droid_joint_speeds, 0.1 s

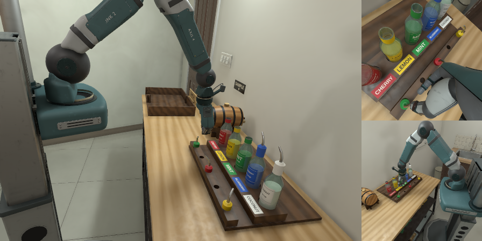R joints 13 38 111 27 100, 547 -82 155, 30 54 -79, -26 -75 -61, 9, tips 15 30 124, 15 64 125, 6 43 74. Torso joints 781. Base. Camera -22 -701 540, 53 75 -39, 83 -55 8

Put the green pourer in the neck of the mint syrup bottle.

[-0.12, 0.22, -0.05, 0.01, 0.63, 0.91, 0.000, 0.000, 0.000, 0.000, 0.000, 0.000, 0.000, 0.000, 0.000, 0.001, 0.000, 0.000, 0.00]
